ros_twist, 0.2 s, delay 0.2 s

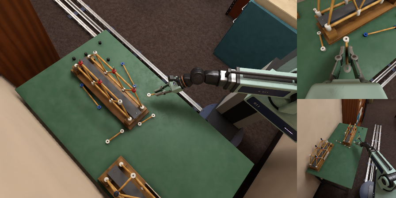R 473 -503 76, 67 -45 -59, -55 -83 0, 7. Base. Camera 899 -334 1012, -35 -17 -92, -68 72 12

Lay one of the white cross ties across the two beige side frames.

twist: {linear: {x: 0.057, y: -0.074, z: 0.200}, angular: {x: -0.04, y: 0.02, z: 0.19}}
gripper: {position: 0.000}
cmd_vel: {linear: {x: 0.000, y: 0.000}, angular: {z: 0.00}}
